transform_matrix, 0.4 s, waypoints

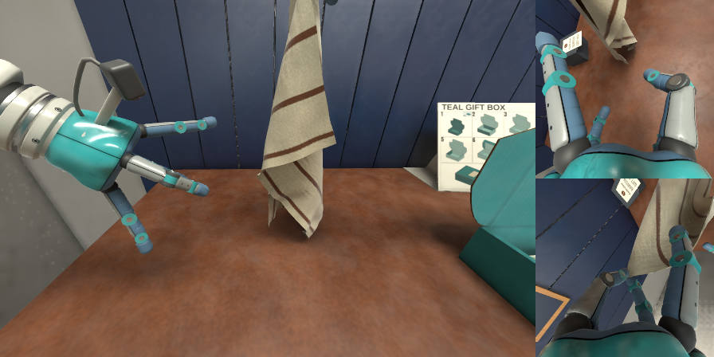R 487 -57 466, 69 21 -69, -29 96 0, 0, tips 0 0 123, 76 0 122, 0 8 126, -75 0 122. L 386 113 199, 40 -64 -65, -72 -66 20, 70, tips 0 42 124, 93 0 111, 0 -42 124, -95 0 110. Base. Head 0 28. Camera 168 0 323, 88 0 -47, 0 -100 0
right matrix: -0.664 -0.288 0.690 0.487 -0.201 0.958 0.206 -0.057 -0.720 -0.002 -0.694 0.466; gripper: 0.000; thumb: 0.000 0.000 0.123; index: 0.076 0.000 0.122; middle: 0.000 0.008 0.126; ring: -0.075 0.000 0.122
left matrix: 0.561 -0.724 0.402 0.386 -0.392 -0.660 -0.641 0.113 0.729 0.202 -0.654 0.199; gripper: 0.070; thumb: 0.000 0.042 0.124; index: 0.093 0.000 0.111; middle: 0.000 -0.042 0.124; ring: -0.095 0.000 0.110
base: 0.000 0.000 0.000
head: 0.001 0.489

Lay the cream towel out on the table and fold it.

right matrix: -0.664 -0.288 0.690 0.487 -0.201 0.958 0.207 -0.057 -0.720 -0.002 -0.694 0.466; thumb: 0.000 0.017 0.111; middle: 0.000 -0.021 0.105
left index: 0.097 0.000 0.108; middle: 0.000 -0.042 0.123; ring: -0.097 0.000 0.108
head: 0.001 0.490
